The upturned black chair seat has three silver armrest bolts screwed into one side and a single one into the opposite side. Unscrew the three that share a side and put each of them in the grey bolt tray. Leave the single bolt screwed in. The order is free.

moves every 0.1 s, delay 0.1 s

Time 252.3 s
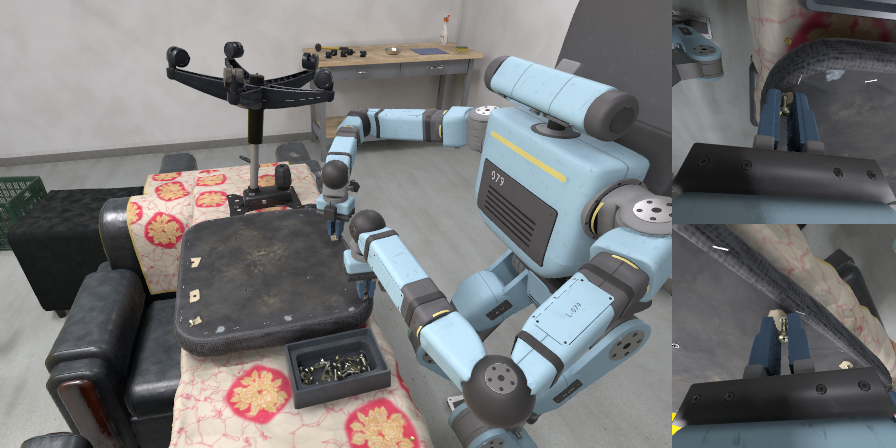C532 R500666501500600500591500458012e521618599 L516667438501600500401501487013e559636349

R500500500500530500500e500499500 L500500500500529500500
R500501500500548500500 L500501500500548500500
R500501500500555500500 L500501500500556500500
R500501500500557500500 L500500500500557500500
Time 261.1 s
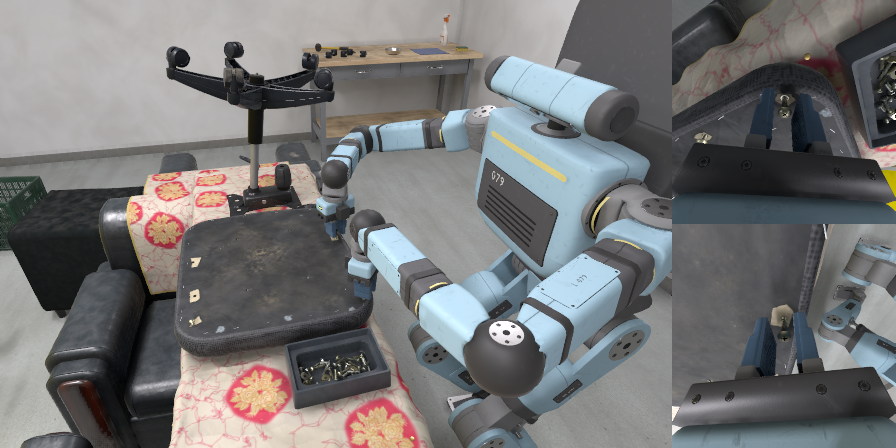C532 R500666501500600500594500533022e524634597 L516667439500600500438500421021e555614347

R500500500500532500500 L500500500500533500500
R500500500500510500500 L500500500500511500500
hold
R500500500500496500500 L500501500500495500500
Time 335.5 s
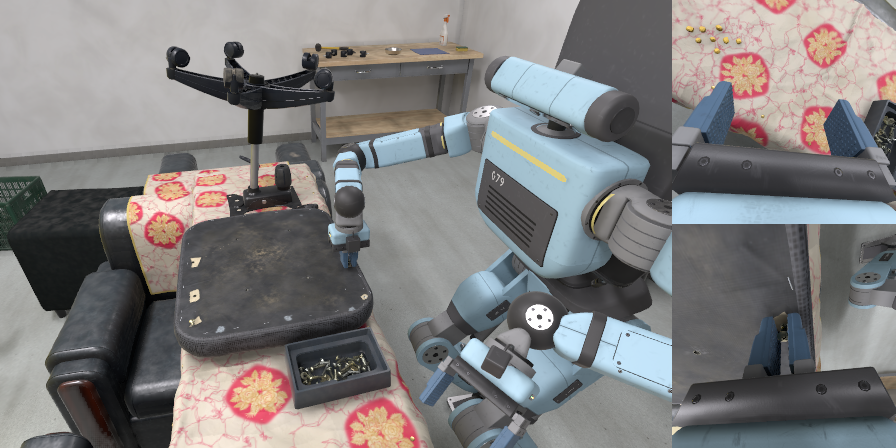C532 R508668469500600500597500524012e514638568 L537633331438564455442500581094e652605301

R500500500500453500500
R500500500500444500500
R500500500500443500500
R500500500500443500500e497487501
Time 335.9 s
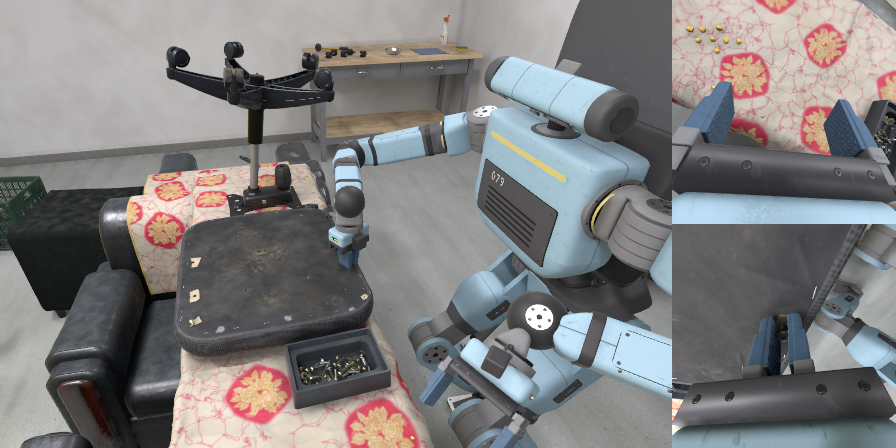C532 R508668469500600500558500581012e512633568 L537633331438564455442500581094e652605301

R500500500500442500500
R500500500500442500500
R500500500500442500500
R500500500500442500500
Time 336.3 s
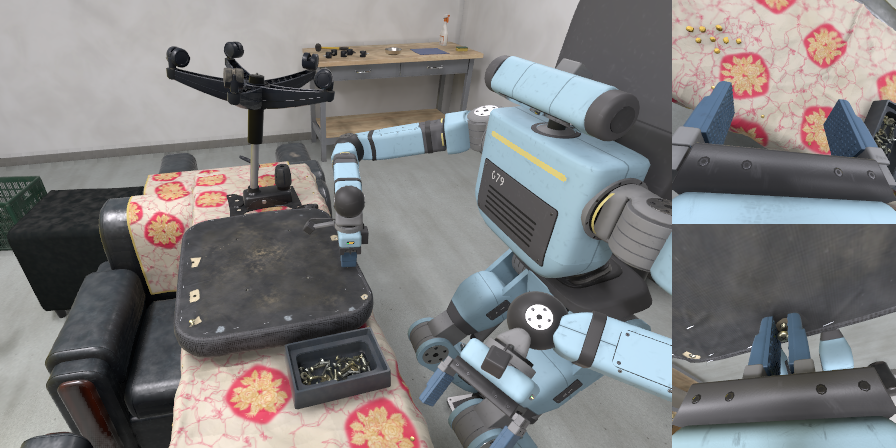C532 R508668469500600500473500596012e511629569 L537633331438564455442500581094e652604301

R500500500500442500500
R500500500500443501500
R500500500500443500500
R500500500500442500500
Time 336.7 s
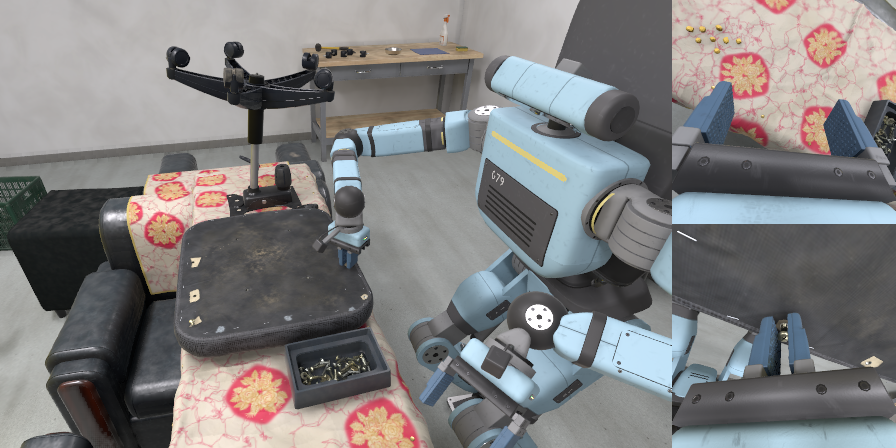C532 R508668469500600500408500539012e510625569 L537633331438564455442500581094e652604301

R500500500500442500500
R500500500500442500500
R500500500500442500500e498489500
R500500500500443500500
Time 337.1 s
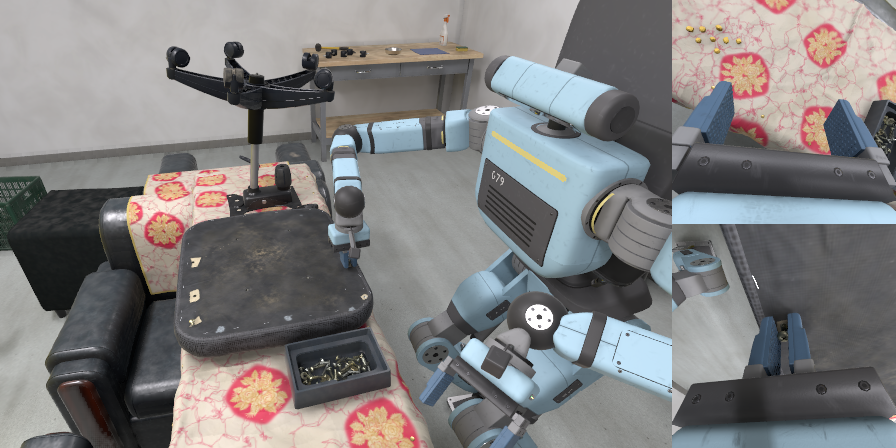C532 R508668469500600500412500452012e510621569 L537633331438564455442500581094e652605301

R500500500500443500500
R500499500500442500500
R500499500500442500500
R500499500500442500500
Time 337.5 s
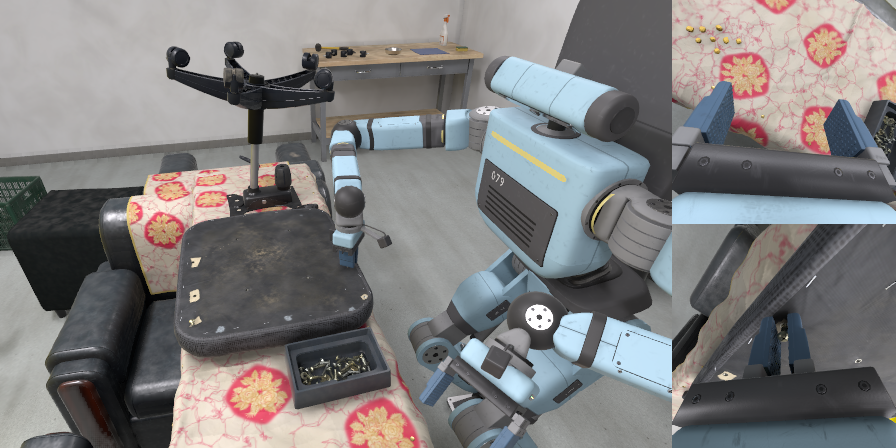C532 R508668469500600500483500401012e509618569 L537633331438564455442500581094e652605301

R500499500500442500500
R500498500500443500500
R500498500500443500500
R500498500500442500500
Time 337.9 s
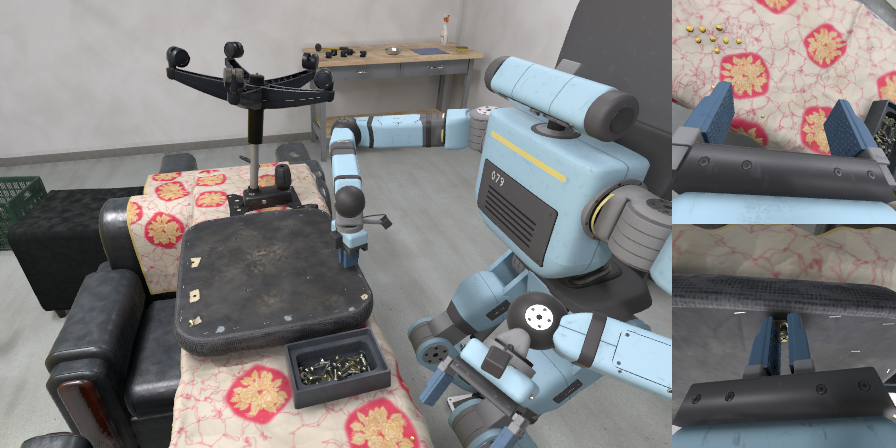C532 R508668469500600500566500425012e509616569 L537633331438564455442500581094e652605301

R500498500500446500500
R500498500500467500500
R500498499500489500500
hold
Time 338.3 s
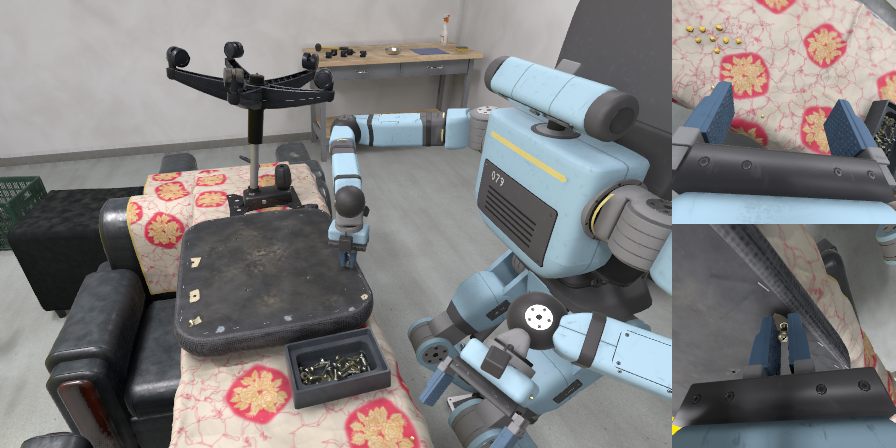C532 R508668469500600500598500478012e509615569 L537633331438564455442500581094e652605301

hold
R500499500499504500510
R500500500499512500500
R500500500500530500500e500500499
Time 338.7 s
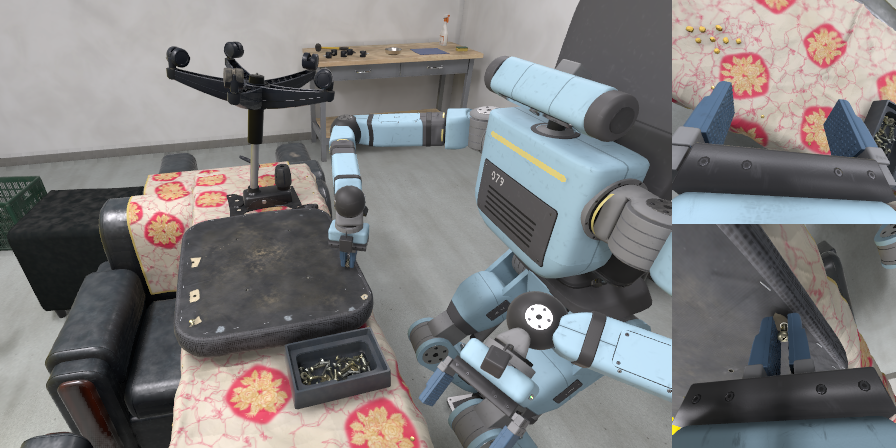C532 R508668469500600500597500474022e509615569 L537632331438564455442500581094e652605301

R500501500500548499500
R500500500500556499500
R500500500500557500500
R500500500500557500500
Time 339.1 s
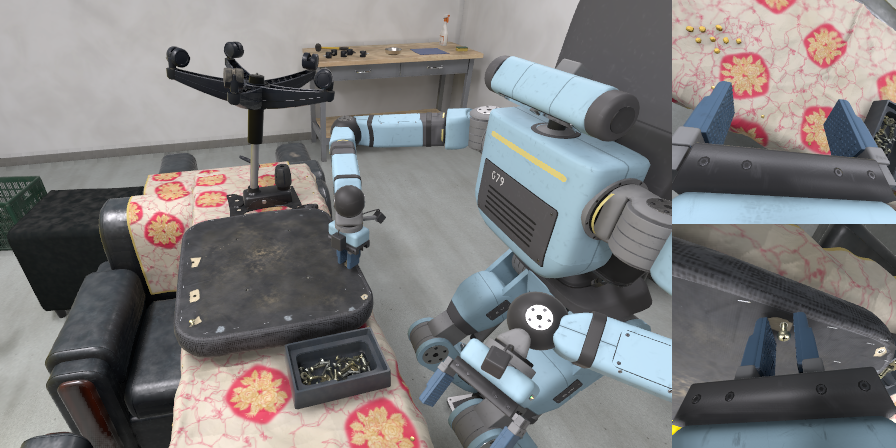C532 R508668469500600500555500416022e509617569 L537633331438564455442500581094e652604301

R500501500500557500500
R500501500500557500500e500502498
R500500500500557500500
R500499500500557500500
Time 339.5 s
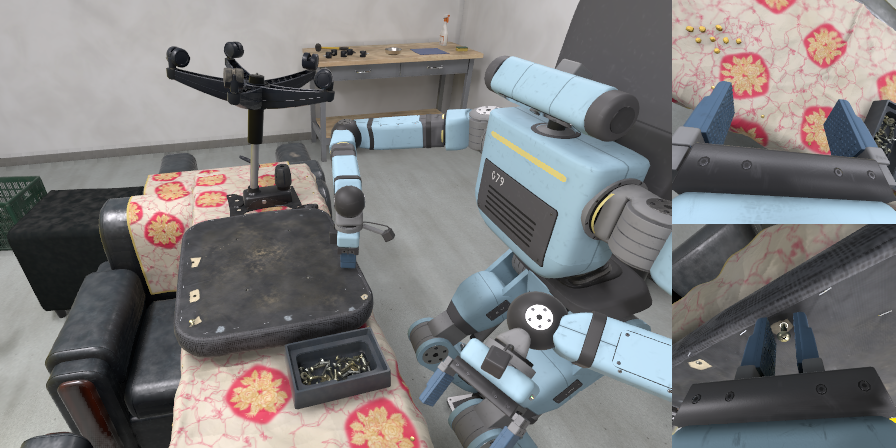C532 R508668469500600500470500405022e509619569 L537633331438564455442500581094e652605301

R500500500500557500500
R500500500500557500500
R500500500500557500500
R500500500500557500500
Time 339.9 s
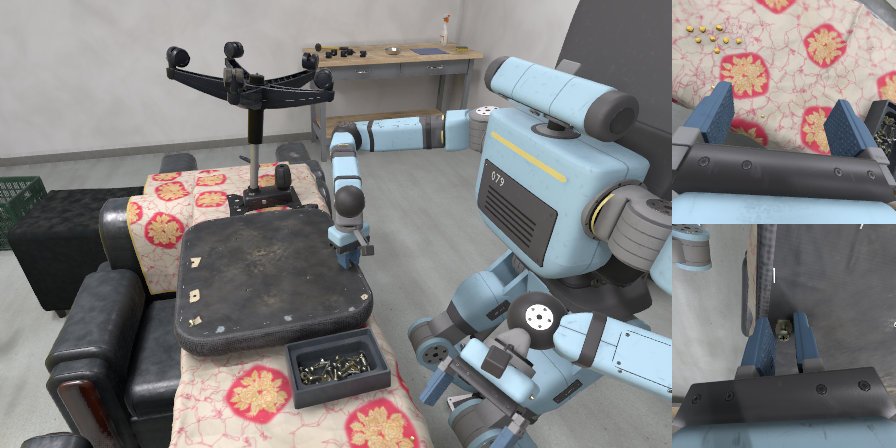C532 R508668469500600500407500463022e510622569 L537632331438564455442500581094e652605301

R500500500500556500500
R500501500500557500500
R500500500500557500500
R500500500500557500500
